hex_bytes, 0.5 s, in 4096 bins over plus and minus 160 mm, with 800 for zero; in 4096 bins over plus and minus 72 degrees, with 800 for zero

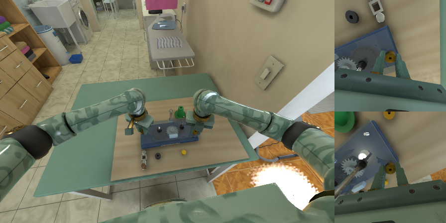R 135 520 299, 0 100 0, 98 0 -19, 24. L -118 520 303, 0 100 0, -90 0 43, 24. Base. Head -10 51. Camera 603, 0 78 63, 100 0 0

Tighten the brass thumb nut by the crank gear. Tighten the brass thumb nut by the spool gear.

800800800802800B1CFFF7FA80F80280180AB22FFF800800800800800
